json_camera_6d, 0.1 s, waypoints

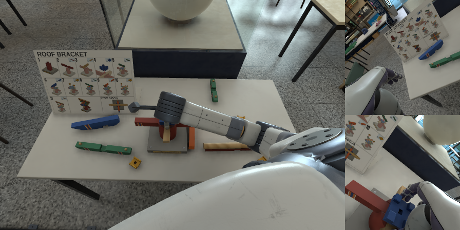R -19 8 659, 0 58 82, 3 -82 58, 69, tips 14 5 124, 24 88 125, 7 89 125, -10 41 63, -22 39 56. L -488 148 376, 0 58 82, 15 81 -57, 96, tips 15 12 123, 21 -106 124, 4 -106 125, -13 -107 122, -28 -104 102. Base. Camera 1436, 0 -58 -82
{"right": {"position": [-0.019, 0.008, 0.659], "rotation": [-1.000, -0.027, 0.014, 0.030, -0.816, 0.577], "gripper": 0.069, "thumb": [0.014, 0.005, 0.124], "index": [0.024, 0.088, 0.125], "middle": [0.007, 0.089, 0.125], "ring": [-0.010, 0.041, 0.063], "little": [-0.022, 0.039, 0.056]}, "left": {"position": [-0.488, 0.148, 0.376], "rotation": [0.989, -0.118, 0.087, 0.146, 0.808, -0.570], "gripper": 0.096, "thumb": [0.015, 0.012, 0.123], "index": [0.021, -0.106, 0.124], "middle": [0.004, -0.106, 0.125], "ring": [-0.013, -0.107, 0.122], "little": [-0.028, -0.104, 0.102]}, "base": [0.000, 0.000, 0.000]}

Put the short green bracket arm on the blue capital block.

{"right": {"position": [-0.020, 0.002, 0.652], "rotation": [-1.000, -0.022, 0.021, 0.030, -0.817, 0.576], "gripper": 0.068, "thumb": [0.015, 0.007, 0.124], "index": [0.024, 0.089, 0.125], "middle": [0.007, 0.088, 0.125], "ring": [-0.010, 0.041, 0.065], "little": [-0.021, 0.039, 0.058]}, "left": {"position": [-0.488, 0.148, 0.376], "rotation": [0.989, -0.118, 0.087, 0.146, 0.808, -0.570], "gripper": 0.096, "thumb": [0.015, 0.012, 0.123], "index": [0.021, -0.106, 0.124], "middle": [0.004, -0.106, 0.125], "ring": [-0.013, -0.107, 0.122], "little": [-0.028, -0.104, 0.102]}, "base": [0.000, 0.000, 0.000]}
